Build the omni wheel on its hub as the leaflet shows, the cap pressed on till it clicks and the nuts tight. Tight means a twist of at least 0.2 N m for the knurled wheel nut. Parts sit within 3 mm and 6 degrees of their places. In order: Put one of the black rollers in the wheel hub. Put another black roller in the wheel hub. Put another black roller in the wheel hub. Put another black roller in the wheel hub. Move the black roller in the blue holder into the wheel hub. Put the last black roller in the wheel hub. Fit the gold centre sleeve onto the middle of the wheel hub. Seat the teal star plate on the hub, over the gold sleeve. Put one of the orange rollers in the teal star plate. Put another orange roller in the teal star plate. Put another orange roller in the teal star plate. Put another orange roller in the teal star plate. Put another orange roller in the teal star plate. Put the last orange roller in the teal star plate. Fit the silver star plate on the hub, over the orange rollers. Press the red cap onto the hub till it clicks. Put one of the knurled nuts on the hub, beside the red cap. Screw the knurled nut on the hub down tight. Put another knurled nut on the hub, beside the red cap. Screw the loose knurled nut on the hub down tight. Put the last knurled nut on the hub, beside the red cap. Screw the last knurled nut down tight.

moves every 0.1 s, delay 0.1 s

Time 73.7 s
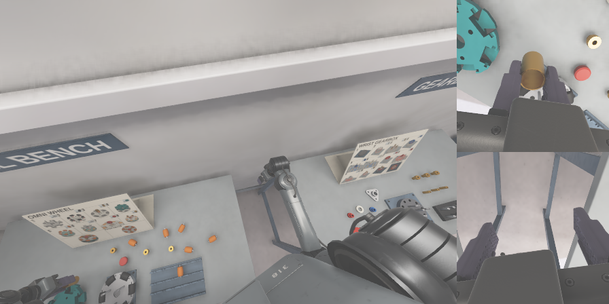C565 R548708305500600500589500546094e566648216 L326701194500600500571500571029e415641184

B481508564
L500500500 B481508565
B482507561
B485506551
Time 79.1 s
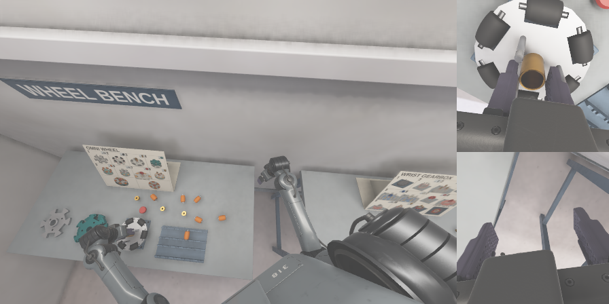C565 R548708305500600500589500546094e566648216 L365721237500600499591500542041e437649186

L502501501
hold
hold
hold
R496501498500496500462 L500494500
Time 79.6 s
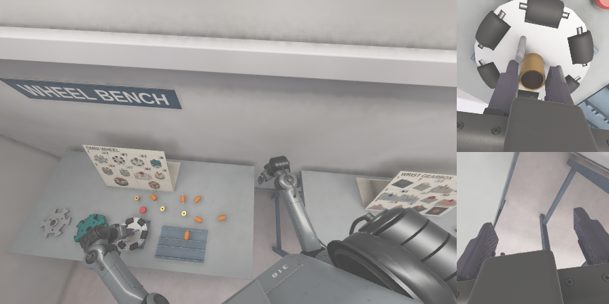C565 R548708305500600500589500546094e566648216 L365722237500600499591500541035e437649186

R491501495500492500500 L500488500500500500516
R485502493500487500500 L498486500
R481503491500484500500 L496486500501501500500
R480503490500482500500 L490485501501503500500
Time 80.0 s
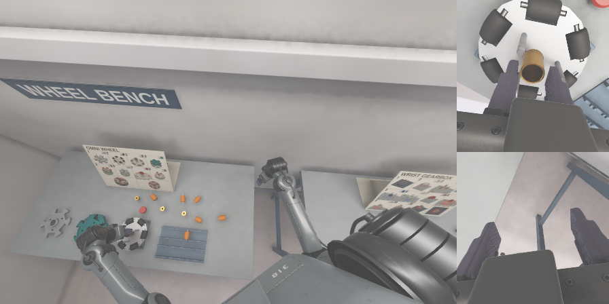C565 R545709303500600500583500556080e567648215 L365718237500600500591500541039e437649186

R480503490500482500500 L485485502500504500500
R479503491500482500500 L480487503500504500500
R478503490500481500500 L478490503500505500500
R479503489500481500500 L475495502500506500500
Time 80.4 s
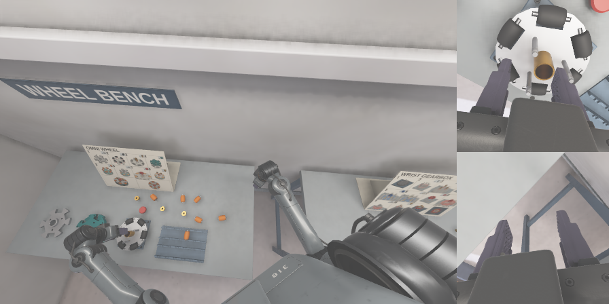C565 R536710299500600500564500577056e571647216 L359711238500600500593500537051e434648189

R480504489499482501500 L472498502500507500500
R479504490499482501500 L471499503500507500500
R478503490500482500500 L471499504500507501500
R480503490500482500500 L473500504500507501500
